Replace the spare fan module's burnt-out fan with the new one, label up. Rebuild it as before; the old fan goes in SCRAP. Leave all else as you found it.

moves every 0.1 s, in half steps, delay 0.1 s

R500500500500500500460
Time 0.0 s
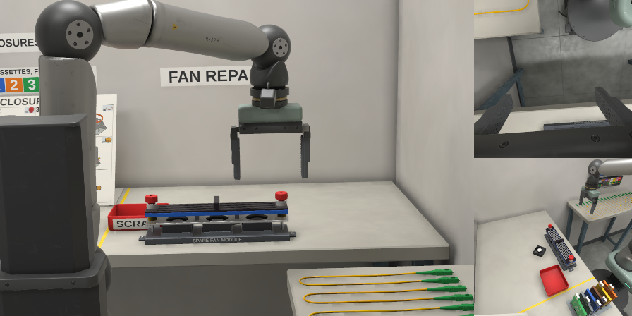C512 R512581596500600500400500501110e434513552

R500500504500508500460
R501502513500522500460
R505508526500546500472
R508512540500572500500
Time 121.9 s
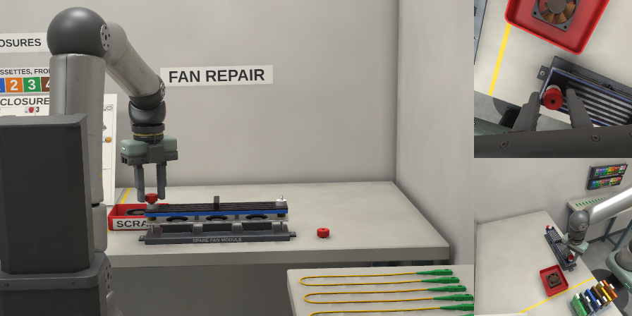C512 R453605656500600500589500546036e434516573

hold
R500500500500496500500
R500500500500474500500
R500500500500448500500
R500500500500422500500
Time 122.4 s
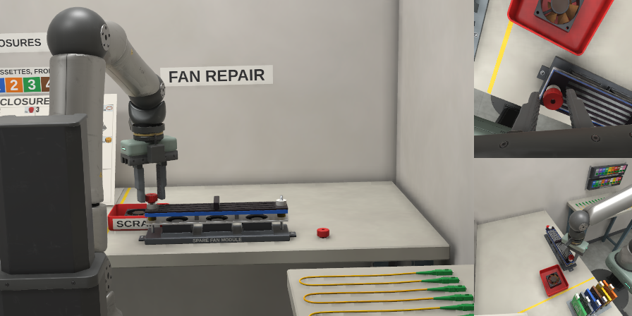C512 R453605656500600500582500558036e434516573

R500500500500402500500
R500500500500392500500
R500500500500390500500
R500500500500390500500
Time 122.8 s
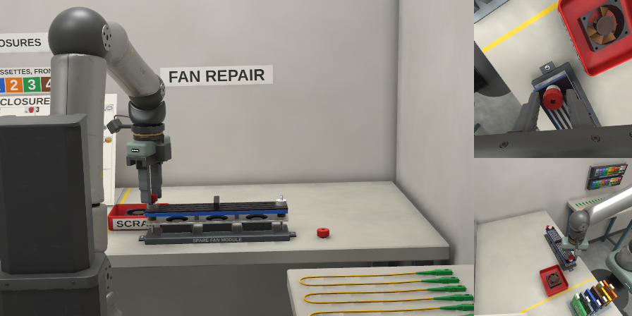C512 R453605656500600500521500598036e435516573

R500500500500392500500
R500500500500392500500
R500500500500392500500
R500500500500390500500
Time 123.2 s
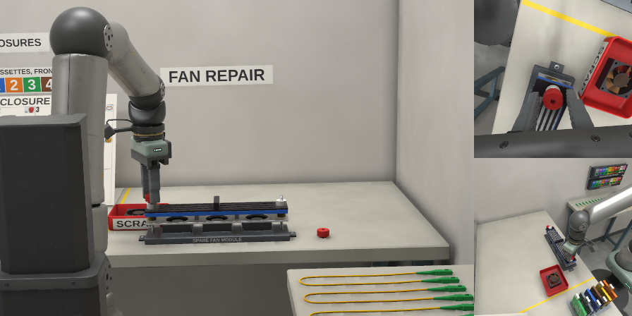C512 R453605656500600500451500587036e435516573

R500500500500390500500
R500500500500392500500
R500500500500392500500
R500500500500392500500
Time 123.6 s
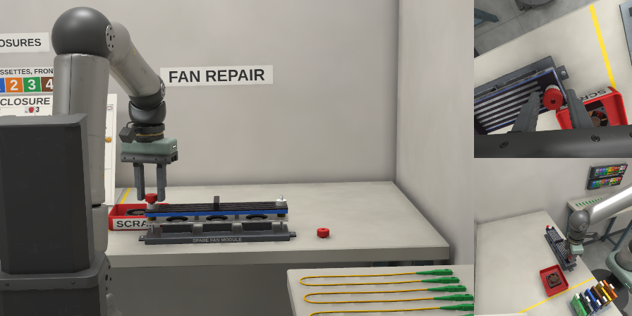C512 R453605656500600500401500512036e436516573

R500500500499392498500
R502500499499390498500
R500500500500390500500
R500500500500392500500
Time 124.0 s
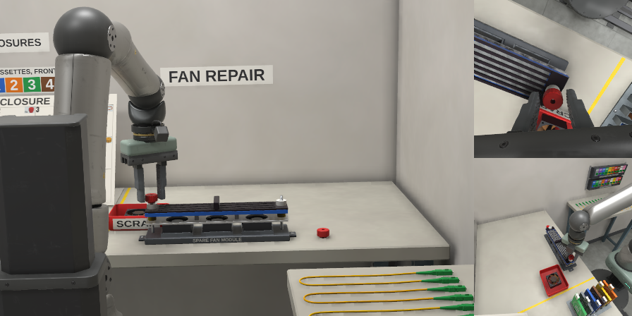C512 R453605656500600500418500443036e437516573

R498500501500392500500
R500500500500392500500
R500500500500390500500
R502500499500390500500
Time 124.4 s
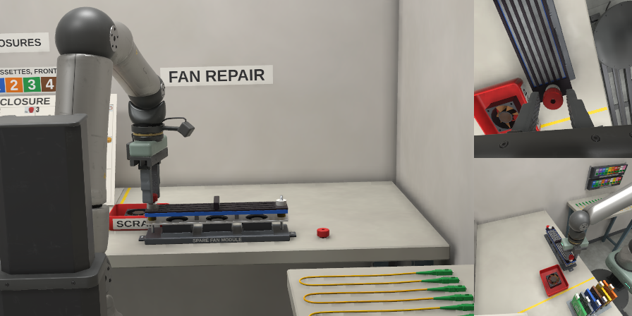C512 R453605656500600500496500400036e438516573

R500500500500394500500
R500500500500412500500
R500500500500434500500
R500500500500464500500
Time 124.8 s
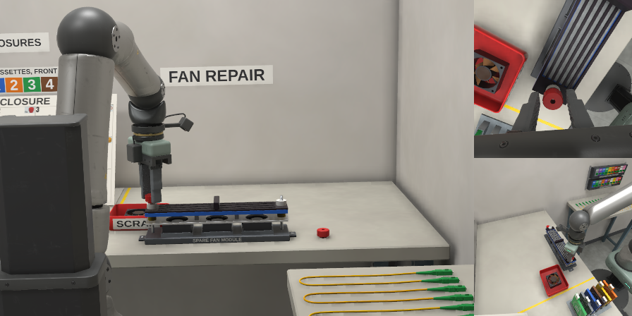C512 R453605656500600500558500419036e438516573

R500500500
hold
R500500500500500500479
hold
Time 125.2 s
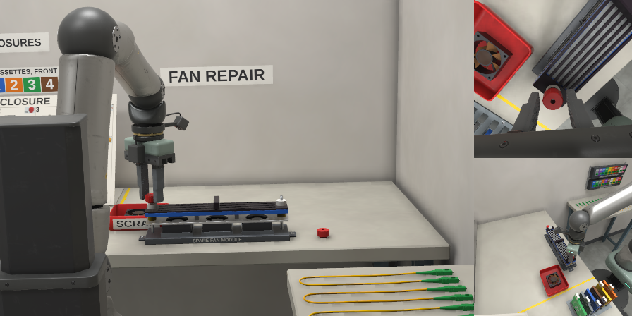C512 R453605656500600500571500429033e438516573

hold
hold
R500500500500504500500
R500500500500526500500
R500500500500552500500
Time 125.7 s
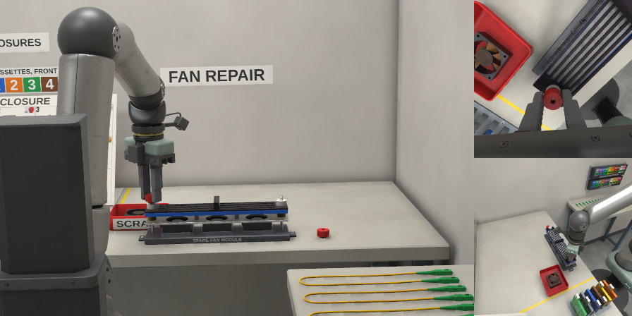C512 R453605656500600500570500429025e438516573

R500500500500578500500
R500500500500598500500
R500500500500608500500
R500500500500610500500
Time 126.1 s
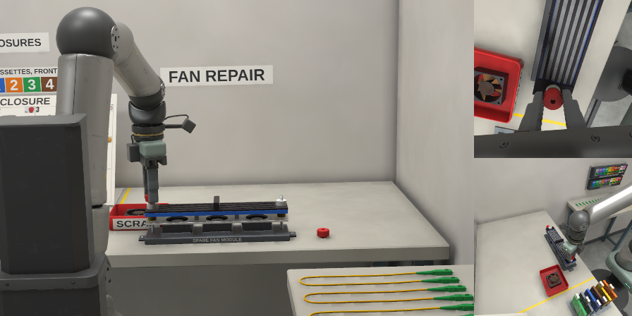C512 R453605656500600500522500402025e438516573

R500500500500610500500
R500500500500610500500
R500500500500608500500
R500500500500608500500
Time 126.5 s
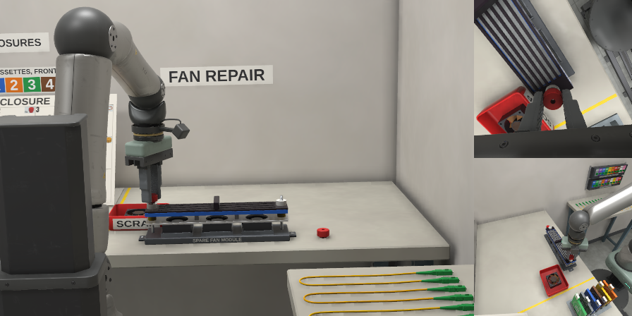C512 R453605656500600500442500418025e437516573

R500500500500610500500
R500500500500610500500
R500500500500608500500
R500500500500608500500
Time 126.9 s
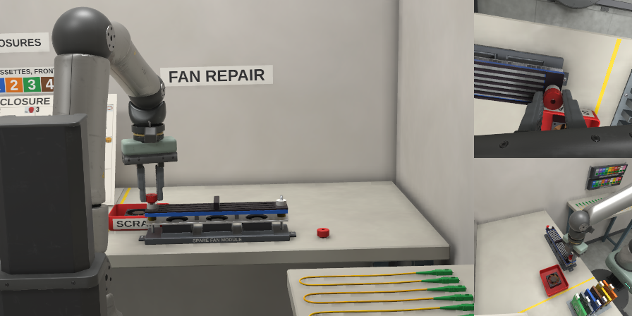C512 R453605656500600500400500498025e436516573

R500500500500610500500
R500500500500610500500
R500500500500610500500
R500500500500608500500
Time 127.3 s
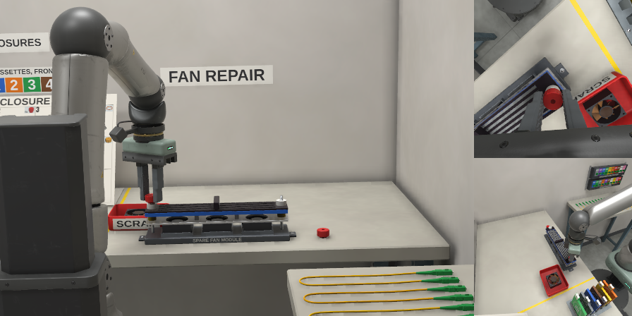C512 R453605656500600500424500565025e435516573

R500500500500608500500
R500500500500608500500
R500500500500610500500
R500500500500610500500
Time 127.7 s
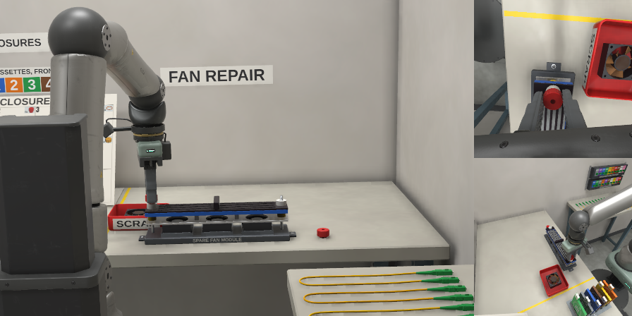C512 R453605656500600500506500600025e434516573

R500500500500610500500
R500500500500606500500
R500500500500588500500
R500500500500566500500
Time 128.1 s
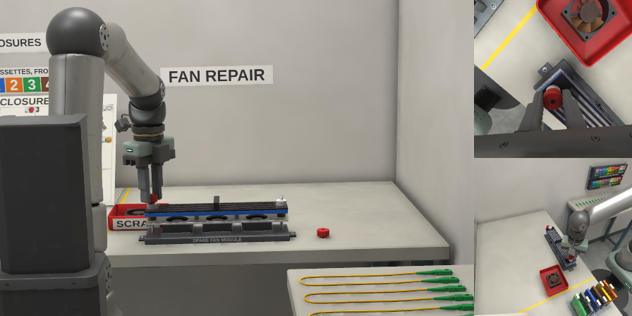C512 R453605656500600500571500571025e434516574

R500500500500536500500
hold
hold
R500500500500500500510
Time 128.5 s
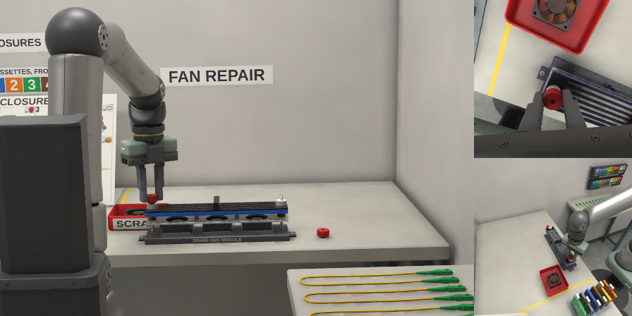C512 R453605656500600500589500546025e433516574

hold
hold
hold
R500500500500496500500
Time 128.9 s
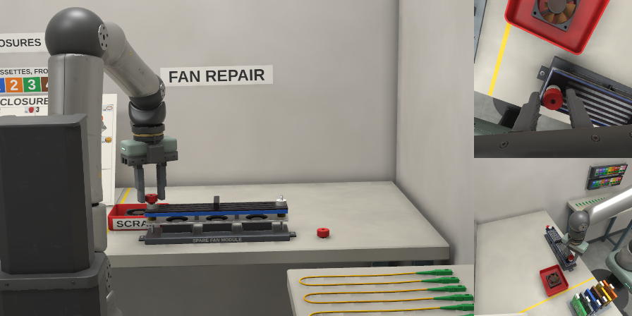C512 R453605656500600500589500546035e433516574

R500500500500474500500
R500500500500448500500
R500500500500422500500
R500500500500402500500
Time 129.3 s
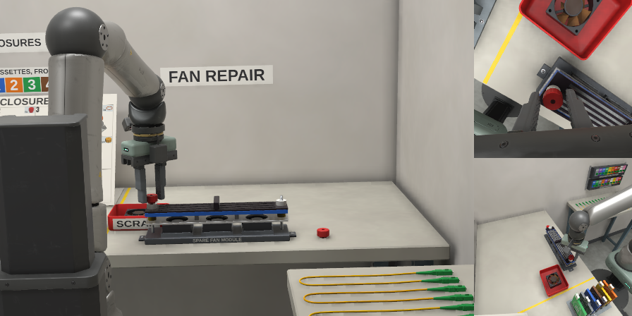C512 R452605656500600500566500575035e434516574

R502500499500394500500
R500500500500390500500
R500500500500390500500
R500500500500390500500
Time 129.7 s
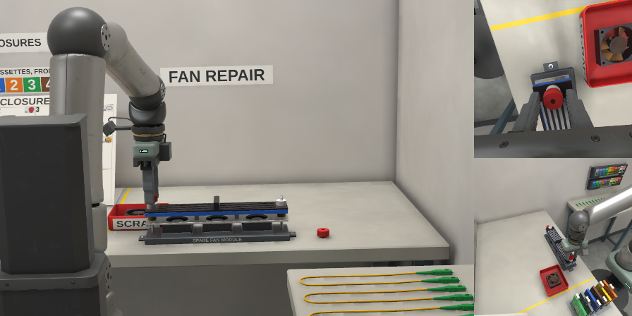C512 R453605656500600500501500600035e434516573

R500500500500392500500
R500500500500392500500
R500500500500390500500
R500500500500390500500
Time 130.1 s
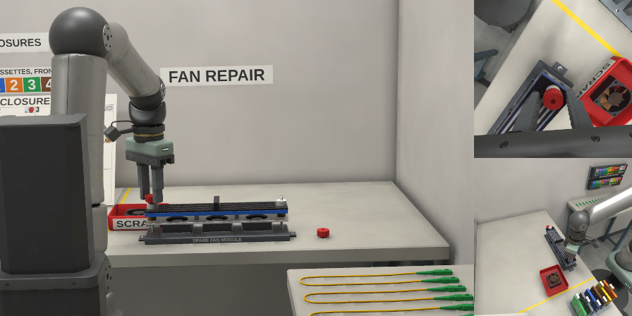C512 R453605656500600500420500560035e435516573

R500500500500392500500e511500499
R500500500500392500500
R500500500500392500500
R498500501500390500500
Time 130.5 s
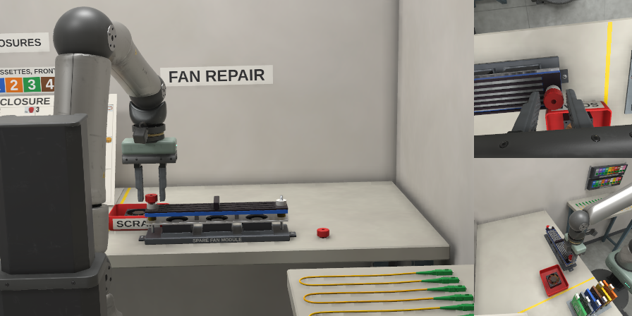C512 R453605656500600500400500492035e437516573

R500500500500390500500
R502500499500392500500
R500500500500392500500
R500500500500392500500
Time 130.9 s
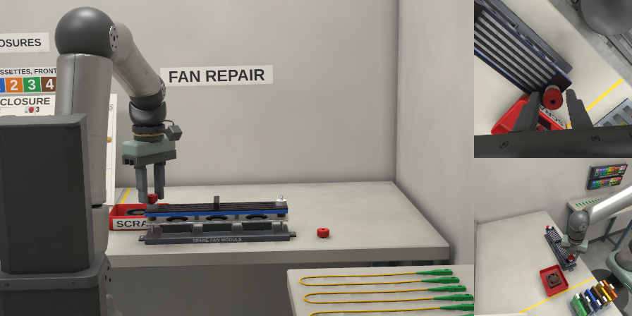C512 R453605656500600500447500415035e438516573

R500500500502390499500
R500500500502390499500
R500500500500392500500
R500500500500396500500
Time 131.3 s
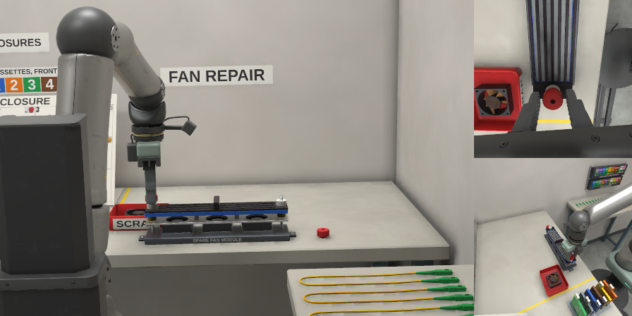C512 R453605656500600500517500402035e438516573

R500500500500412500500
R500500500500434500500
R500500500500464500500
R500500500500488500500
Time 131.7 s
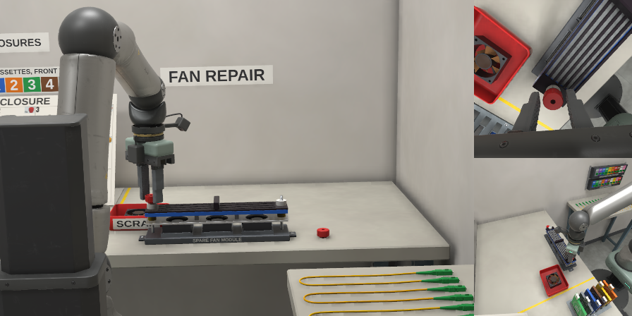C512 R453606656500600500569500428035e439516573

hold
R500500500500500500479
hold
hold
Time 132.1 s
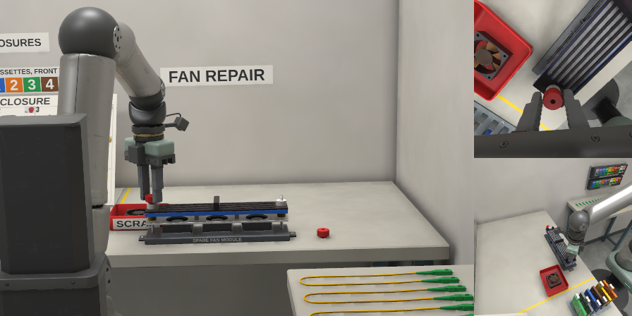C512 R453605656500600500571500430024e439516573

hold
R500500500500506500500
R500500500500526500500
R500500500500552500500
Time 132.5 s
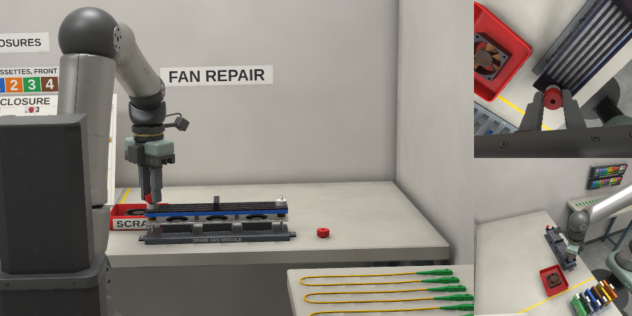C512 R453605656500600500568500426024e439516573

R500500500500578500500
R500500500500598500500
R500500500500608500500
R500500500500610500500
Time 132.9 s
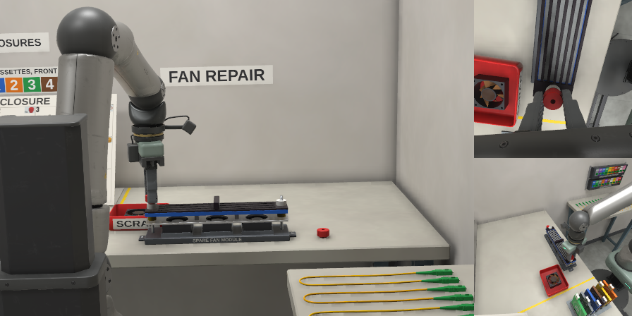C512 R453606656500600500501500400024e438516573

R500500500500610500500
R500500500500608500500
R500500500500608500500
R500500500500608500500
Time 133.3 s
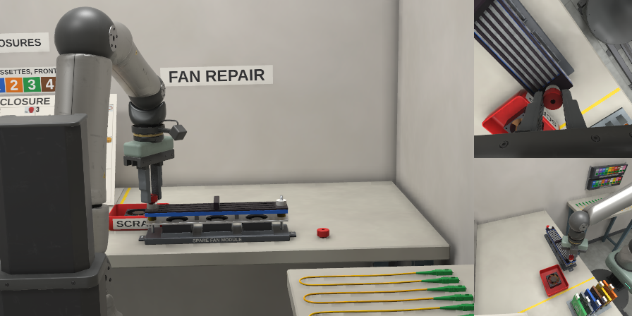C512 R453606656500600500427500432024e437516573

R500500500500610500500
R500500500500610500500
R500500500500610500500
R500500500500608500500
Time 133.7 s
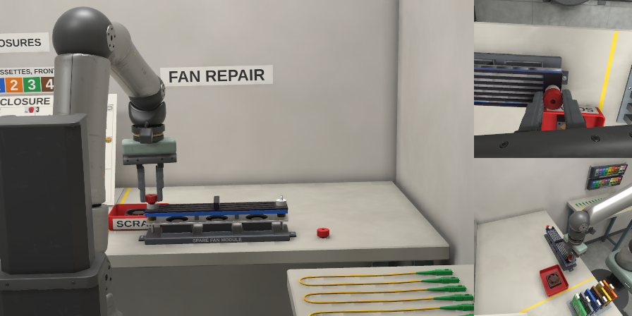C512 R453606656500600500400500508024e436516573

R500500500500608500500
R500500500500608500500
R500500500500610500500
R500500500500610500500
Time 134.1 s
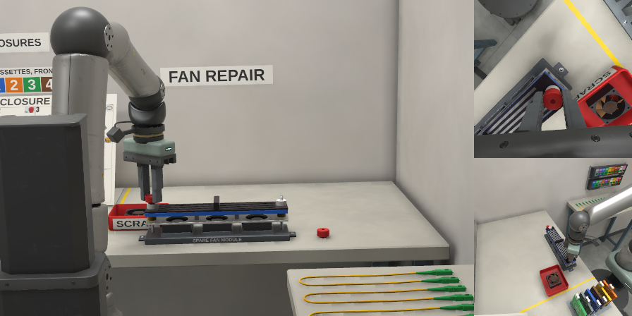C512 R453606656500600500431500572024e435516573

R500500500500610500500
R500500500500608500500
R500500500500608500500
R500500500500610500500
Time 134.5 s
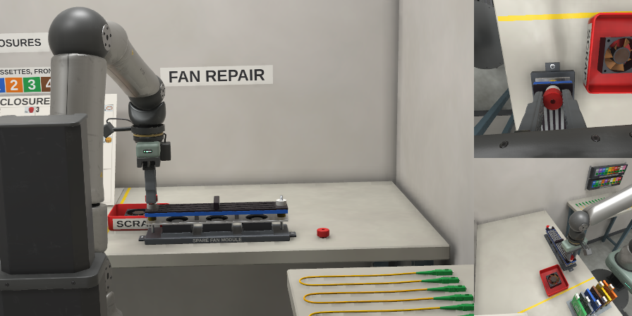C512 R453606656500600500517500599024e434516574

R500500500500610500500
R500500500500606500500
R500500500500588500500
R500500500500566500500
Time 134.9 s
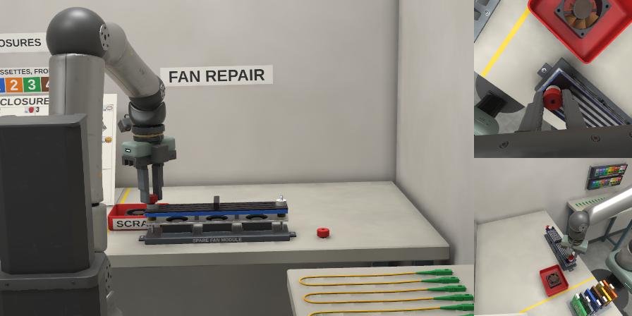C512 R453606656500600500576500565024e434516574

R500500500500536500500
hold
hold
R500500500500500500511
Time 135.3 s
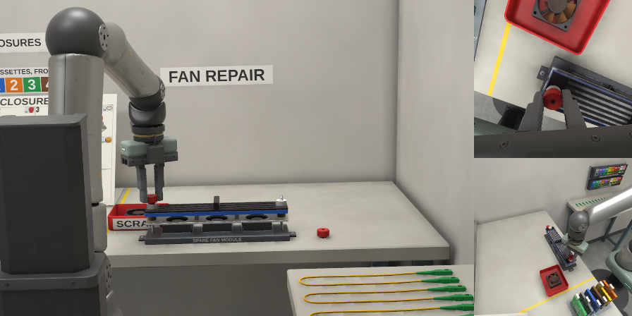C512 R453606656500600500589500546024e433516574

hold
R500500500500496500500
R500500500500474500500
R500500500500448500500
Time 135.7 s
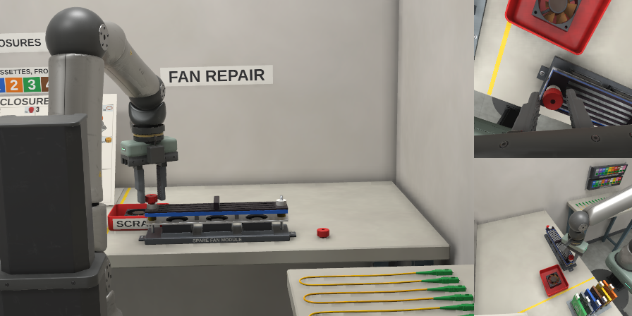C512 R453606656500600500587500549035e433516574

R500500500500422500500
R500500500500402500500
R500500500500394500500
R500500500500392500500
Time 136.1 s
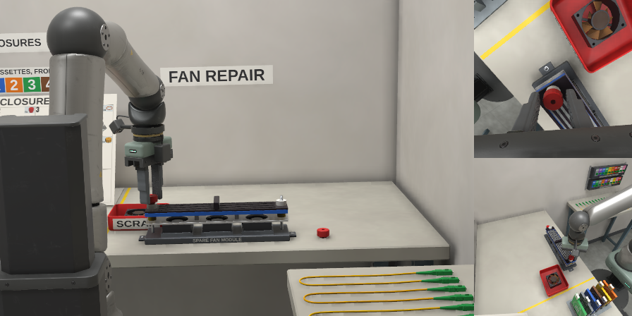C512 R452606656500600500541500591035e434516574

R500500500500390500500
R500500500500390500500
R500500500500392500500
R500500500500392500500
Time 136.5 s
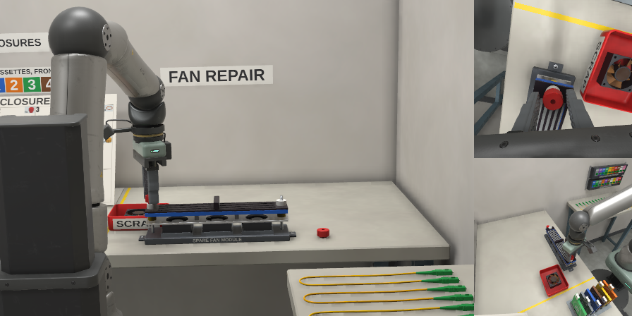C512 R453606656500600500460500592035e435516573

R500500500500390500500
R500500500500390500500
R500500500500392500500
R500500500500392500500
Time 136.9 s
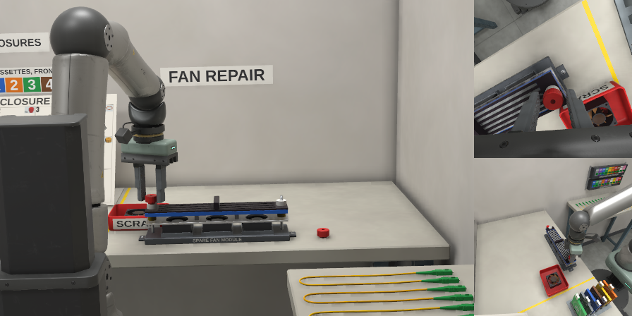C512 R453606656500600501403500523035e436515573

R500500500500390500500
R500500500499392498500
R500500500499392498500
R500500500500392500500
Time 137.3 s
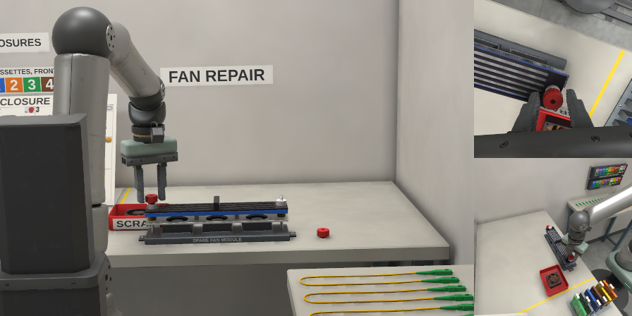C512 R453606656500600500412500453035e436516573

R500500500500390500500
R500500500500390500500
R500500500500392500500e513502499
R502500499500392500500
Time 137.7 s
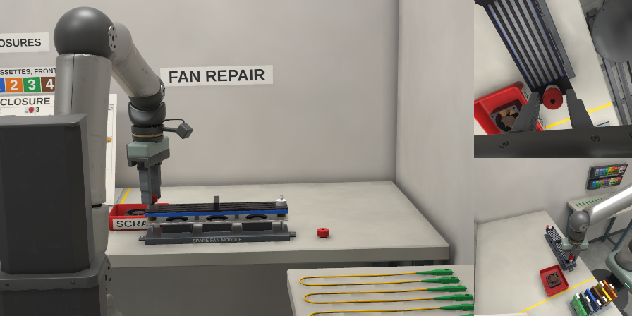C512 R452606656500600500476500403035e437516573

R502500499500392500500
R498500501500394500500
R500500500500412500500
R500500500500434500500
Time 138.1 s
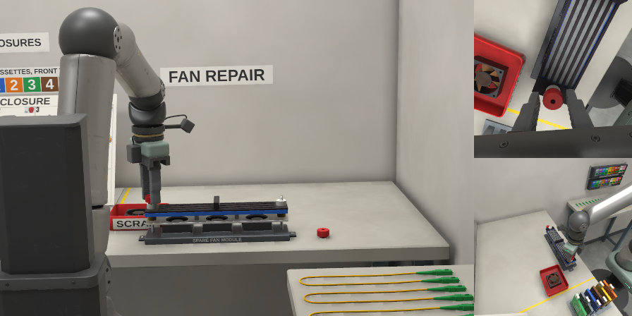C512 R453606656500600500553500415035e439516573

R500500500500464500500
R500500500500488500500
hold
R500500500500500500479
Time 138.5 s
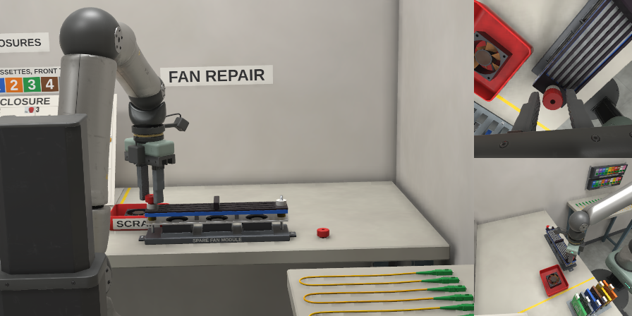C512 R453606656500600500571500429035e439516573

hold
hold
hold
R500500500500506500500
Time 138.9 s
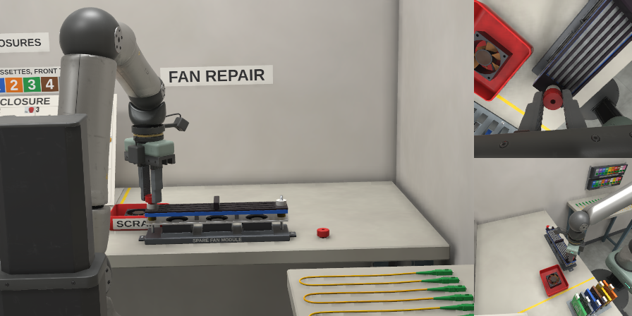C512 R453606656500600500571500429025e439516573

R500500500500526500500
R500500500500552500500
R500500500500578500500
R500500500500598500500
